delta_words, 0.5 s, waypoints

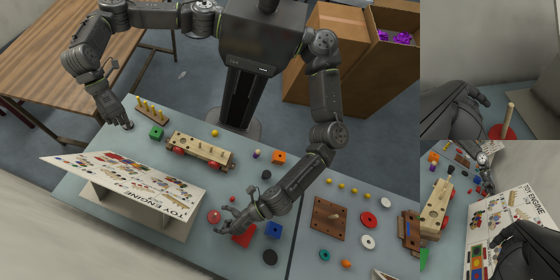R -246 594 372, 0 100 0, 61 0 -79, 38, tips 13 4 105, 12 74 105, 5 36 63, -9 34 55, -18 33 50. L 79 748 90, -66 70 27, 37 0 93, 42, tips 12 -2 105, 13 -77 105, 5 -36 62, -8 -33 55, -18 -33 50. Base. Camera 801, 5 89 46, 100 -6 0

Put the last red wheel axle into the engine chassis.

R right 0 close 1t499500500i500500500m500500500r500500499l500500500 L left 14 down 42 away 10 open 1t500500500i500500500m500500500r500500500l500500500
